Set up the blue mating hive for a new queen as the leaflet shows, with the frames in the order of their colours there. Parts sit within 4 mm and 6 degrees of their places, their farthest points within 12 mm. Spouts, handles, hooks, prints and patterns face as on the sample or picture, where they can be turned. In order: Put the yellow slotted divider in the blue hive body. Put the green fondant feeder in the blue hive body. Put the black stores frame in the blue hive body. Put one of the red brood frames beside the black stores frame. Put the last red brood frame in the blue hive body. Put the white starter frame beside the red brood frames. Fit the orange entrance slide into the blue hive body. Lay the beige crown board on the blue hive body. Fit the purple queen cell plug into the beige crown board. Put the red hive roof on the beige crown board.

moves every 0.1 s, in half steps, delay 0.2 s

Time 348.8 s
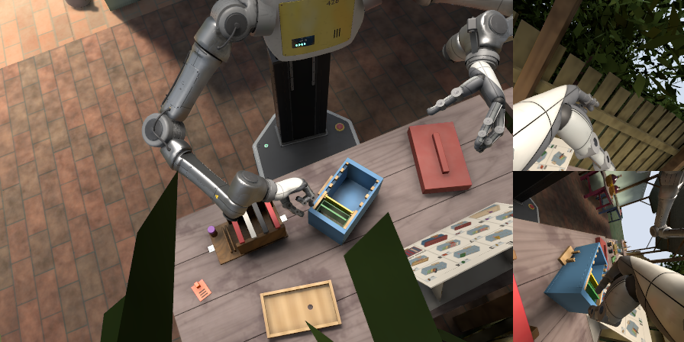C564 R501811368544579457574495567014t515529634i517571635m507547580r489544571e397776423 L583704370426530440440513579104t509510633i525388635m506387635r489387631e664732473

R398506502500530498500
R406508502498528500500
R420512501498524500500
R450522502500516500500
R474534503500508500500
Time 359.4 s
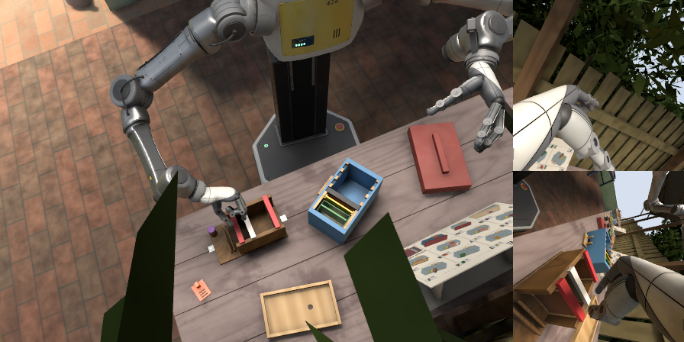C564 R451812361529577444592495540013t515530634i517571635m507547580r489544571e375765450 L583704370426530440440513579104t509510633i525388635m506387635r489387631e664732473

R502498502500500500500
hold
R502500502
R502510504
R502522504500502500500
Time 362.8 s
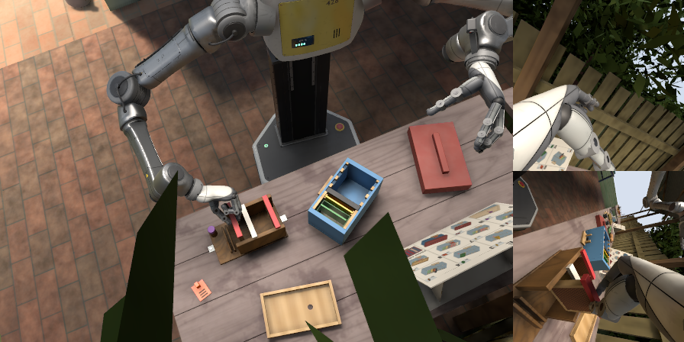C564 R449807360527577443593495538003t516536634i517564635m507547572r489544564e373763451 L583704370426530440440513579104t509510633i525388635m506387635r489387631e664732473

R589450526500484500500t501515496m500501497
R603470530500482500500t501515496r500502499e528512447
R605482531500480498500t501514495
R608488533502480498500t501514495
R608490533500480498500t501514495
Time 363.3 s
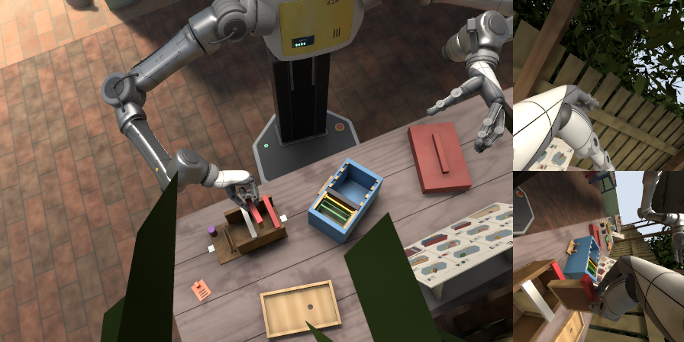C564 R468792365533578446588496547004t516536634i517564635m507548568r489546561e374754443 L583704369426530439440513579104t509510633i525388635m506387635r489387631e664732473

R610494533500480500500t501514496
R608496533500480498500t501514496
R608496533500480498500t501514496
R608498533500480500500t501514496
R608498533500480500500t501514495
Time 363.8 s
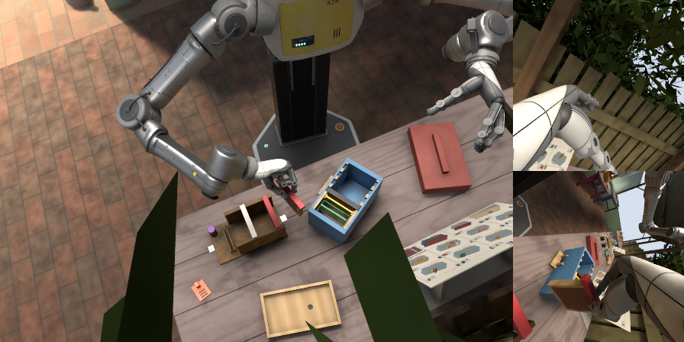C564 R496791373542577453579495562004t516536634i517564635m507548568r489547560e385760427 L583704370426530439440513579104t509510633i525388635m506387635r489387631e664732473

R606498533500480498500t501514495
R606500533502480498500t501514495
R599502532502480500500t501514496
R591504528500482500500t501514496
R573506523498486498500t501514496
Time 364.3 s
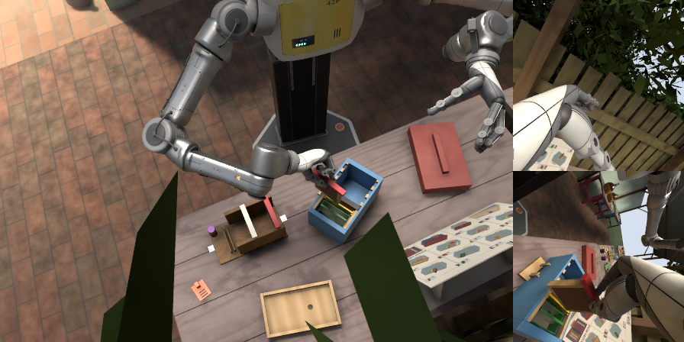C564 R524791381550578461567495574004t516536634i517564635m507548568r489547560e404767410 L583704370426530439440513579104t509510633i525388635m506387635r489387631e664732473

R551508518500492498500t501514496
R526508511500496500500t501514496
R508504506500498500500t501514496
Rt501514495
Rt501514495
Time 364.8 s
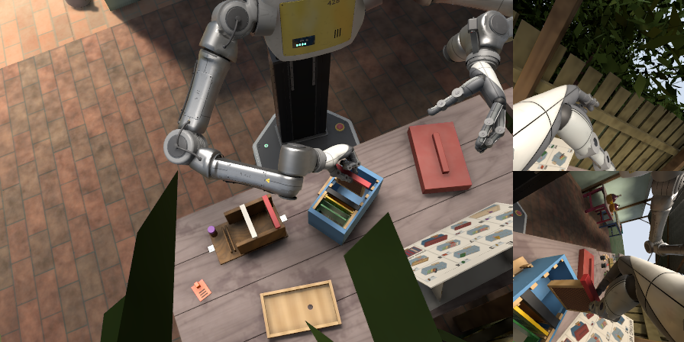C564 R539793385553578466560495580004t516536634i517564635m507548568r489547560e419770403 L583704370426530439440513579104t509510633i525388635m506387635r489387631e664732473

Rt501514495
R498504500498500500500t501514496
R498516500496502502500t501514496
R496534502t501514496
R496552504498502502500t501514496e503530516
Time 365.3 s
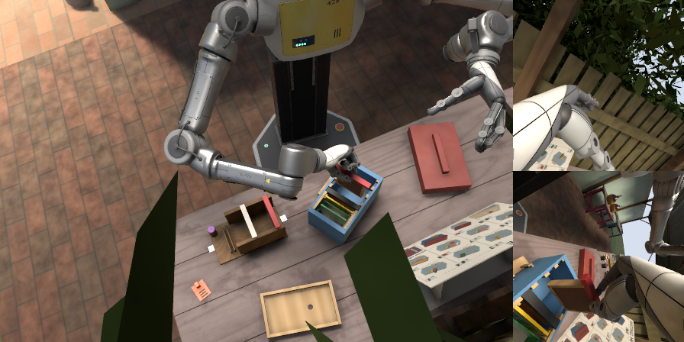C564 R539795385553577465559495580004t516536634i517564635m507548568r489547560e420770403 L583704370426530439440513579104t509510633i525388635m506387635r489387631e664732473

R496564502t501514496e505538522
R498568502t501514496
R498560502t501514496
R498548502t501514495
R498534502t501514495
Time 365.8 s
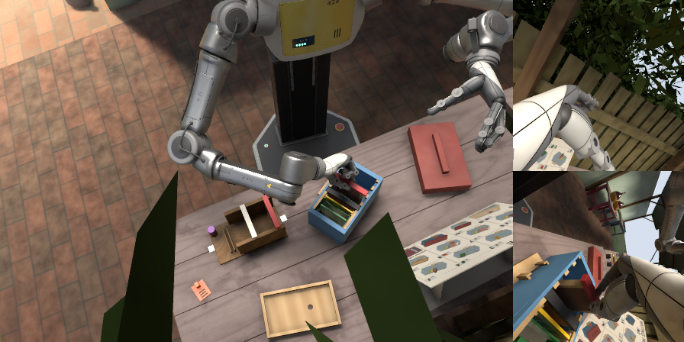C564 R538810385551578464560497580004t516536634i517564635m507548568r489547560e420777407 L583704370426530439440513579104t509510633i525388635m506387635r489387631e664732473

R498526502t501514495
R498520502t501514496
R498518502t501514496
R498512502t501514496
R498506502t501514496
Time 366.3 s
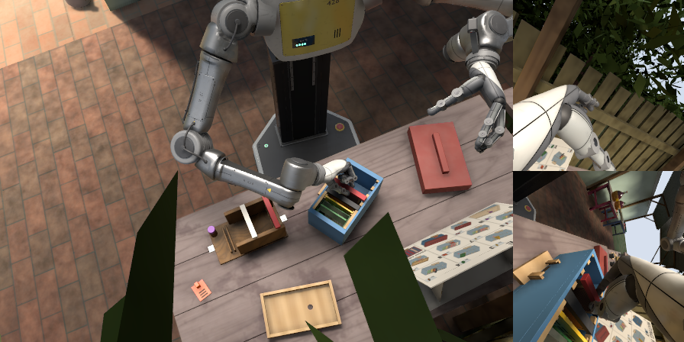C564 R538818385551578464560497580004t516536634i517564635m507548568r489547560e420782410 L583704370426530439440513579104t509510633i525388635m506387635r489387631e664732473

Rt501514496
Rt501514496
Rt501514496
Rt500507498i501493498
Rt500500499i500499500
